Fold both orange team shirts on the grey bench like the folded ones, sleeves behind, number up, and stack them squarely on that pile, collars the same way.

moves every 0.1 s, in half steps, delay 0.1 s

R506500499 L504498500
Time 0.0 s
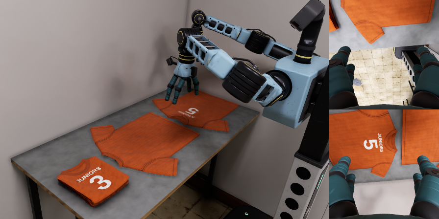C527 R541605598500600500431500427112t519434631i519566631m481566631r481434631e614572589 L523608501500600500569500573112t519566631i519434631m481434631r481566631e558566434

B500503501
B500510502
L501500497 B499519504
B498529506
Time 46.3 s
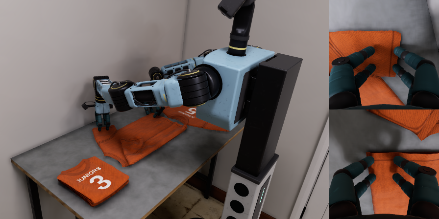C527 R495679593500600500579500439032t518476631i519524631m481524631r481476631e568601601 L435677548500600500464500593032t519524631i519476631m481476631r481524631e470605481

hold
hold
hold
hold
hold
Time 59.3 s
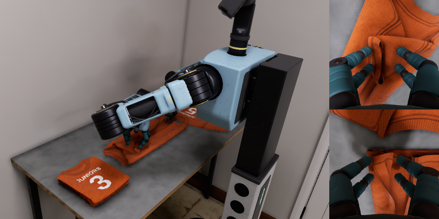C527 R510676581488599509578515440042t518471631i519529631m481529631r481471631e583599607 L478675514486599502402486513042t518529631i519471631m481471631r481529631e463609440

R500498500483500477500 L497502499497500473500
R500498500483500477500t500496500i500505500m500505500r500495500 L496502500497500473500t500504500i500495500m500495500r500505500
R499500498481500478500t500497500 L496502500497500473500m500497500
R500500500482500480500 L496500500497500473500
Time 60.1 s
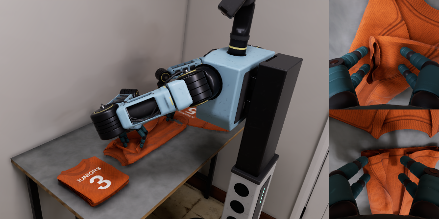C527 R510676581510599492579487440054t518465631i519535631m481535631r481465631e575600605 L477675514513599498402513513054t518535631i519465631m481465631r481535631e463608439

hold
R502500499
hold
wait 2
R502500499
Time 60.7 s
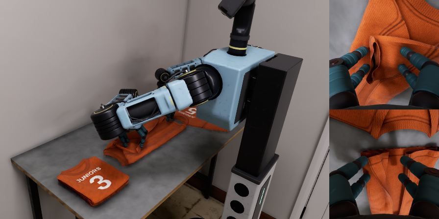C527 R510676581511599491579486440055t518465631i519535631m481535631r481465631e575600605 L477675514514599498402514513054t518535631i519465631m481465631r481536631e463608439

hold
R503500501
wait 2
R505500496 L506498499
R508500494 L512498497
R513500490 L521496497
R517500488 L527496497
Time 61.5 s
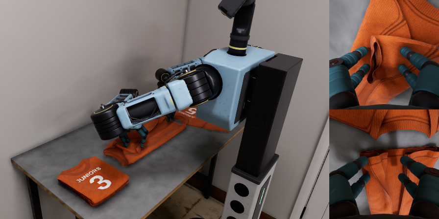C527 R510676581511599491579486440055t518465631i519535631m481535631r481465631e575600605 L478675514514599498402514513054t518535631i519465631m481465631r481536631e463608439

R521502484 L533496496
R525502482 L540494495
R526500480 L544496496
R528500479 L547496497
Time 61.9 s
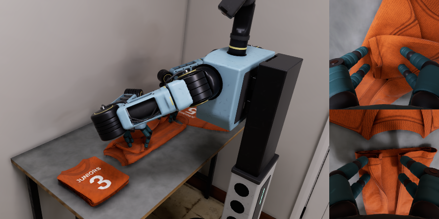C527 R513677579511599491579486440055t518465631i519535631m481535631r481465631e577600605 L483674513513599498402514513054t518535631i519465631m481465631r481536631e464609439

R530498478 L549498496
R531500477 L550498495
R530498478 L548498494
R528498479 L543496494
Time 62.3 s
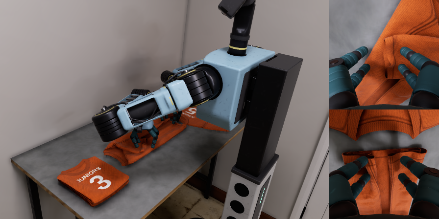C527 R518677575511599492579486440055t518465631i519535631m481535631r481465631e580600606 L490674513513599498402513513054t518535631i519465631m481465631r481536631e464610440

R523492483502500499500 L533492492
R518486486503500501500 L524486489501502502500e496494502
R515474489503500503500e508482508 L517474490500504504500
R511462491504498505500 L511464491501506506500
